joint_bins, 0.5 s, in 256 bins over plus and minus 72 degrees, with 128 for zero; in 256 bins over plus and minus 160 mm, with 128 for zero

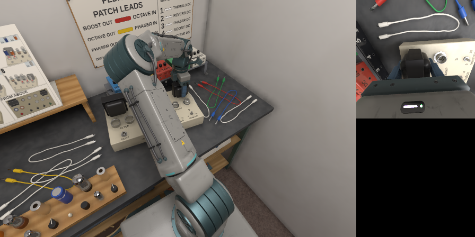R joints -11 50 -57 90 45 65 40, 573 -237 91, 0 0 -100, -99 12 0, 64. Torso joints 519. Base. Head -30 50. Camera -3 109 667, 56 -32 -77, -50 -87 0

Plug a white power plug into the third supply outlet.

124 123 121 143 129 123 130 126 127 128 128 128 128 128
